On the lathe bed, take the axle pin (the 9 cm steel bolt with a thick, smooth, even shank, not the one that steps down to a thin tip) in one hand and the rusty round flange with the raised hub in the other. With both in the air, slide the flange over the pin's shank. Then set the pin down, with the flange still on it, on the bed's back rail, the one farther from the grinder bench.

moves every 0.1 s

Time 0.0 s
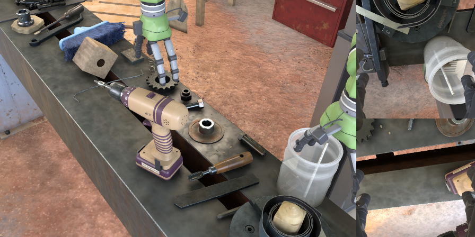C541 R485638457500600500548500412126t518426647i518574647m482574647r482426647e548591500 L573638367500600500452500588126t518574647i518426647m482426647r482574647e623601421

R501499501 L501499501
R502500501t500506500i500494500m500494500r500506500
R504502500t500512500i500489500m500489500r500511500
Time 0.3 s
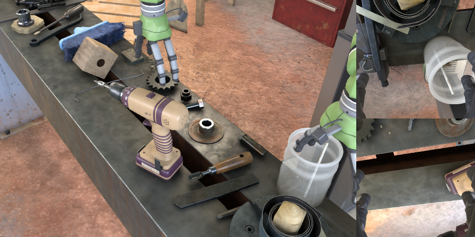C541 R485638457500600500548500412126t518428647i518572647m482572647r482428647e548591500 L573638366500600500452500588126t518574647i518426647m482426647r482574647e623601420

R507504499t500511500i500489500m500489500r500511500
R511506499t500509499i500490499m500490499r500510499
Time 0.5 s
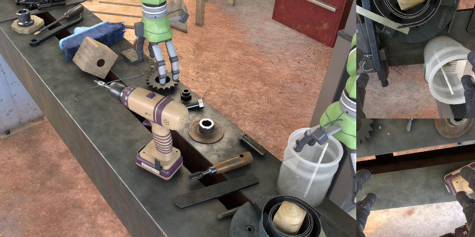C541 R486639457500600500548500412110t518437647i518563647m482563647r482437647e549592500 L573638366500600500452500588126t518574647i518426647m482426647r482574647e623601420

R515509497t500506500i500489500m500489500r500511500
R519512496t500505500i500489500m500489500r500511500
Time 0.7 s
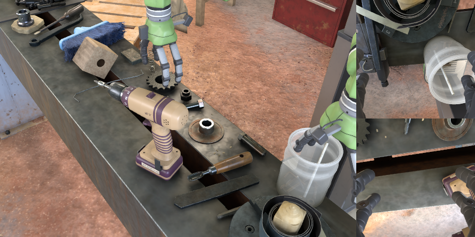C541 R489641456500600500548500412100t518441647i518557647m482557647r482443647e551595500 L573638366500600500452500588126t518574647i518426647m482426647r482574647e623601420

R523514495t500505500i500488500m500488500r500512500
R526516494t500507500i500489500m500489500r500511500
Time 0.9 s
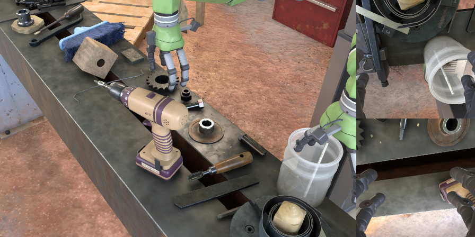C541 R494644454500600500548500412090t518444647i518550647m482550647r482450647e554598500 L573638366500600500452500588126t518574647i518426647m482426647r482574647e623601420

R527518493t500508500i500489500m500489500r500511500
R527519493t500508500i500488500m500488500r500512500
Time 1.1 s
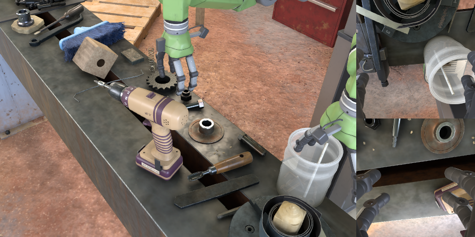C541 R500648452500600500548500412078t518449647i518544647m482544647r482456647e558602501 L573638366500600500452500588126t518574647i518426647m482426647r482574647e623601420

R528519493t500509500i500488500m500488500r500512500
R528518493t500509500i500490500m500490500r500510500
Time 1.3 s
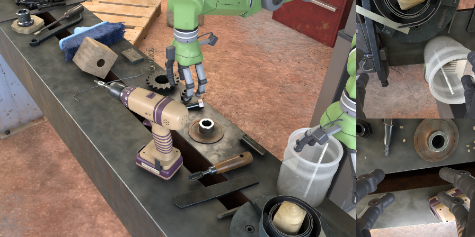C541 R506653451500600500548500412066t518455647i518536647m482536647r482464647e562606501 L573638366500600500452500588126t518574647i518426647m482426647r482574647e623601420

R526520494t500509500i500495500m500495500r500505500
R524522495t500511500i500497500m500497500r500503500
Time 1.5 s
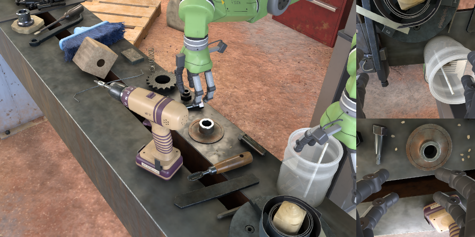C541 R511657449500600500548500412055t518461647i518532647m482532647r482468647e566610502 L573638366500600500452500588126t518574647i518426647m482426647r482574647e623601420

R520522496t500503500i500494499m500494499r500506499
R516522497t500510498i500482496m500482496r500518496
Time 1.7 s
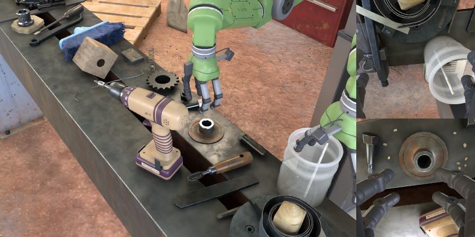C541 R516662448500600500548500412048t518466647i518530647m482530647r482470647e569613502 L573638366500600500452500588126t518574647i518426647m482426647r482574647e623601420

R511519498t500504500i500500499m500500499r500500499
R508516499t500508499i500495499m500495499r500505499
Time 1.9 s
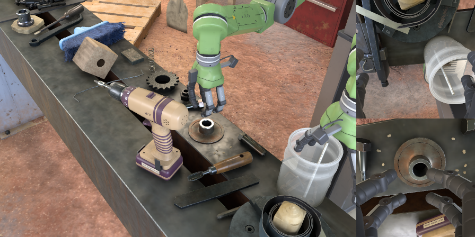C541 R518667447500600500548500412035t518471646i518521645m482521645r482479645e571616503 L573638366500600500452500588126t518574647i518426647m482426647r482574647e623601420

R506511499t500499501i500509502m500509502r500491502
R504507500
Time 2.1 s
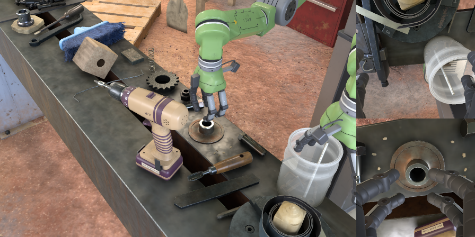C541 R520670446500600500548500412035t518472646i518524645m482524645r482476645e571618503 L573638366500600500452500588126t518574647i518426647m482426647r482574647e623601420

R502503501
Rt500499500
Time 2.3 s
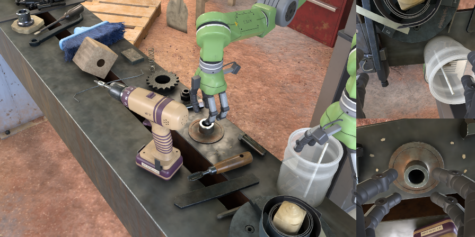C541 R520671446500600500548500412043t518470647i518529647m482529647r482471647e572618503 L573638366500600500452500588126t518574647i518426647m482426647r482574647e623601420

hold
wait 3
R501499502
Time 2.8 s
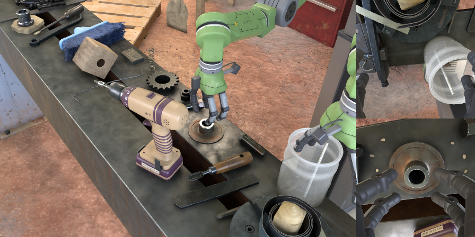C541 R520671446500600500548500412044t518470647i518530647m482530647r482470647e572618503 L573638366500600500452500588126t518574647i518426647m482426647r482574647e623601420

hold
hold
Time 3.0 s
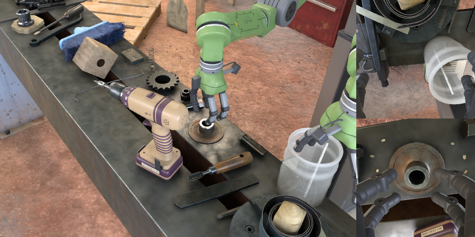C541 R520671446500600500548500412044t518470647i518530647m482530647r482470647e572619503 L573638366500600500452500588126t518574647i518426647m482426647r482574647e623601420

Rt500501500i500499500m500499500r500501500
R500502501i500498500m500498500r500502500
R500506500t500507499i500490498m500490498r500510498
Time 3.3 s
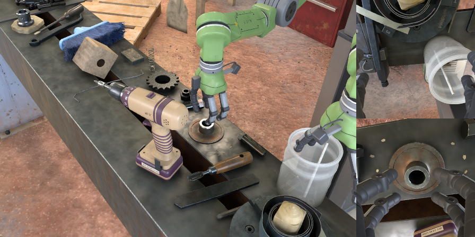C541 R520671446500600500548500412043t518470647i518529647m482529647r482471647e572619503 L573638366500600500452500588126t518574647i518426647m482426647r482574647e623601420

R500512499t500502500i500498500m500498500r500502500
R499517499t500505499i500494499m500494499r500506499
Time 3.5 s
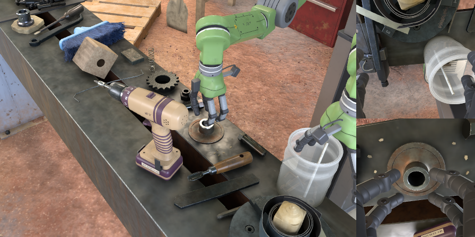C541 R520674446500600500548500412034t518474646i518524646m482524646r482476646e571620503 L573638366500600500452500588126t518574647i518426647m482426647r482574647e623601420

R500518500t500499501i500502501m500502501r500498501
R500516501e500504500
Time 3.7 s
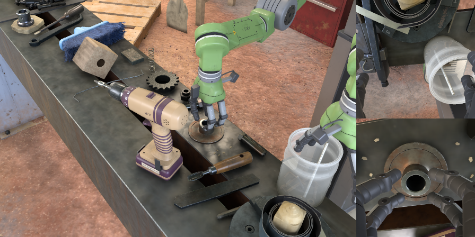C541 R520678446500600500548500412032t518475646i518523646m482523646r482477646e571622503 L573638366500600500452500588126t518574647i518426647m482426647r482574647e623601420

R500512501e500502500
R501507501i500502500m500502500r500498500
